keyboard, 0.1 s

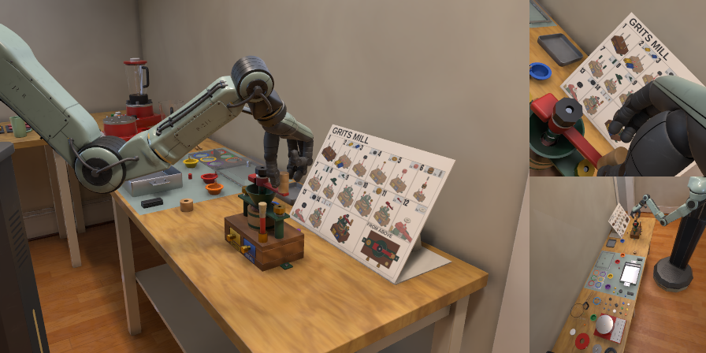R 46 330 952, 0 100 0, 68 0 73, 43, tips 20 25 149, 30 87 149, 8 87 149, -13 48 80. Base. Camera 1327, 0 33 94, 100 0 0

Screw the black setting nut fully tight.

> a1 s1 x2 thumb 0 1 -1
